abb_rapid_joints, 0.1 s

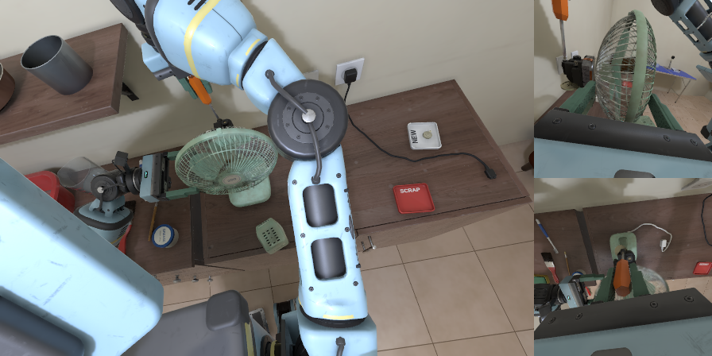R joints 136 16 -91 54 104 -108 -143, 598 -157 405, 2 -1 -100, 3 -100 1, 25. L joints 68 17 -40 96 -70 58 -53, 480 -63 281, -13 -99 -7, -99 13 -1, 93. Torso joints 442. Base. Camera 170 -266 786, 42 6 -91, -26 -95 -18
T_ROB_R: MoveAbsJ [136.3,16.4,-90.8,53.6,104.2,-107.5,-142.6], vmax, fine, tool0;
T_ROB_R: g_MoveTo 24.8;
T_ROB_L: MoveAbsJ [68.2,17.3,-40.1,95.5,-70.2,58.5,-53.3], vmax, fine, tool0;
T_ROB_L: g_MoveTo 92.5;
Set_torso [442.1];
Set_base [0.0,0.0,0.0];

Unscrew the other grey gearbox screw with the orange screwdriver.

T_ROB_R: MoveAbsJ [136.1,15.2,-90.8,50.8,104.4,-108.5,-131.9], vmax, fine, tool0;
T_ROB_R: g_MoveTo 0.0;
T_ROB_L: MoveAbsJ [68.3,17.3,-40.1,95.5,-70.3,58.4,-53.2], vmax, fine, tool0;
T_ROB_L: g_MoveTo 92.4;
